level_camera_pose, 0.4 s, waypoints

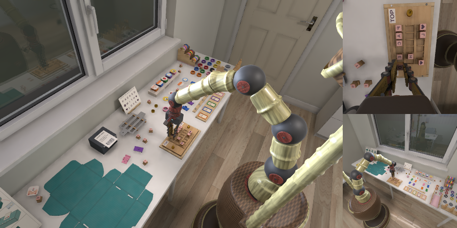R 80 1000 800, 1 100 -1, 85 -1 -53, 17. Base. Camera 1085, 5 72 69, 100 -7 0
R520750450501600499585499447017 B500500500

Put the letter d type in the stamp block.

R520753450501600499585499447011
